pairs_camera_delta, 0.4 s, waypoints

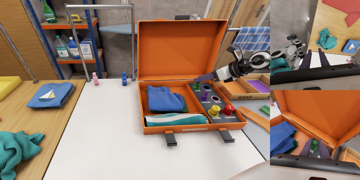R 339 -58 654, -37 15 92, 85 -34 40, 32. L -440 172 182, 18 58 79, -42 -68 60, 31. Base. Head -24 40. Camera 1270, 0 -77 -64

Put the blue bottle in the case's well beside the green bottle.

R: position x=+13 y=-9 z=-35 | L: position x=+0 y=+0 z=+0 | base forward=+0 left=+0 turn_left=+0.0
